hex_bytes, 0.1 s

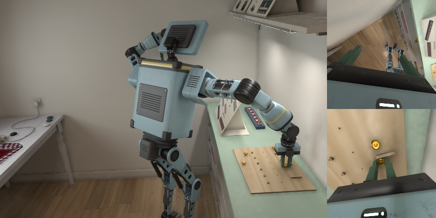R 563 845 1156, 0 100 0, 100 0 -8, 21. L -7 421 2083, 0 100 1, 71 0 -70, 110. Base. Camera 1670, -4 37 93, 100 10 0

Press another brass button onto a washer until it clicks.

800800800800800800FFF800800800800800800000800800800
